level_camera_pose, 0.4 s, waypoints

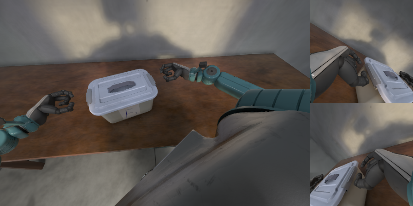R 31 332 406, -92 22 -33, -34 0 94, 11, tips 16 28 108, 19 65 109, 7 44 70. L -325 333 258, 88 21 42, 43 0 -90, 15, tips 16 -25 108, 18 -68 109, 7 -43 70. Base. Head -40 54. Camera 491, 0 81 58, 100 0 0
R508583351408522467466500594011t500500500i500500500m500500500 L419583314588521542543500410015t500500500i500500500m500500500 B500500500 E500500

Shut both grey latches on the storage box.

R519574356408522467466500594031t499487499i497514499m500499504 L408574310588522542543500410031t499510499i498489499m500499504
